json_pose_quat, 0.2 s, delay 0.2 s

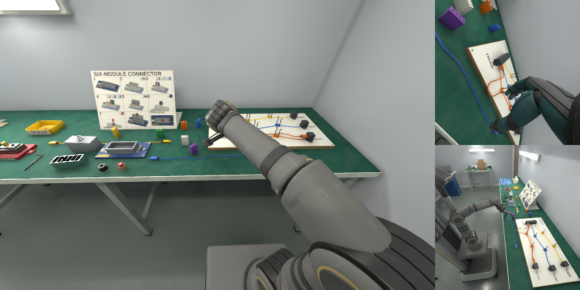R 431 58 128, 2 -46 -89, 100 -2 3, 55, tips 13 6 104, 17 73 106, 4 73 106. Base. Camera 23 156 474, 75 -2 -66, -3 -100 0
{"arm": {"position": [0.431, 0.058, 0.128], "rotation": [0.177, 0.697, 0.676, -0.160], "gripper": 0.055, "thumb": [0.013, 0.006, 0.104], "index": [0.017, 0.073, 0.106], "middle": [0.004, 0.073, 0.106]}, "base": [0.000, 0.000, 0.000]}

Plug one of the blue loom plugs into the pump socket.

{"arm": {"position": [0.409, 0.043, 0.116], "rotation": [0.174, 0.689, 0.682, -0.174], "thumb": [0.013, 0.005, 0.104], "index": [0.017, 0.074, 0.105]}, "base": [0.000, 0.000, 0.001]}
